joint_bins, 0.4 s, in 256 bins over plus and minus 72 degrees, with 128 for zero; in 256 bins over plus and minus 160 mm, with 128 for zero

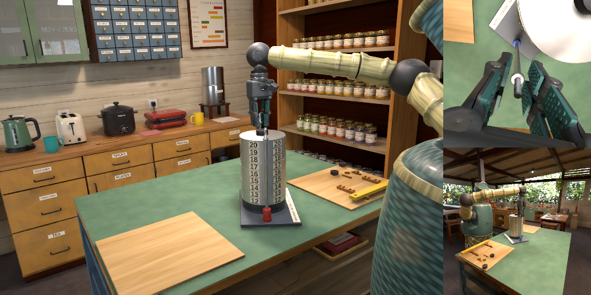R joints 117 24 83 78 -66 -99 -122, 806 -31 289, 0 1 -100, 5 100 1, 24. Torso joints 538. Camera -212 561 529, 88 -38 -27, -41 -91 -6

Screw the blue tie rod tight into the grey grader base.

128 128 128 128 128 128 128 0 128
